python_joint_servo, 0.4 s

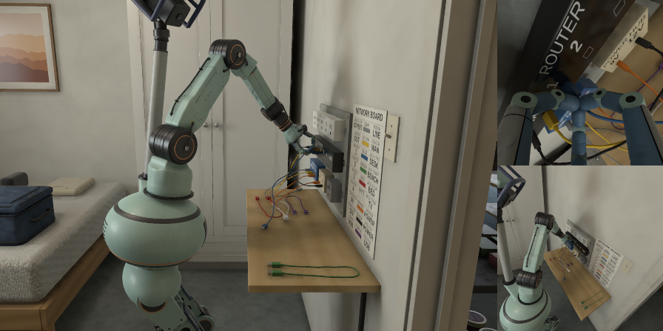R joints -31 26 101 -71 35 -80, 583 210 1031, 65 -19 -73, -72 14 -68, 2, tips 0 -10 130, 8 3 132, -8 2 132. Torso joints 285. Base. Camera -144 -1226 1344, 29 93 -23, 96 -30 1
arm.servo_j([-0.543, 0.461, 1.763, -1.246, 0.613, -1.399])
arm.gripper.move(0.002)
arm.move_thumb(0.000, -0.010, 0.130)
arm.move_index(0.008, 0.003, 0.132)
arm.move_middle(-0.008, 0.002, 0.132)
torso.move(0.285)
base.move(0.000, 0.000, 0.000)

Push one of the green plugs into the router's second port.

arm.servo_j([-0.545, 0.459, 1.768, -1.247, 0.613, -1.396])
arm.gripper.move(0.029)
arm.move_thumb(0.000, -0.022, 0.133)
arm.move_index(0.019, 0.011, 0.132)
arm.move_middle(-0.020, 0.012, 0.132)
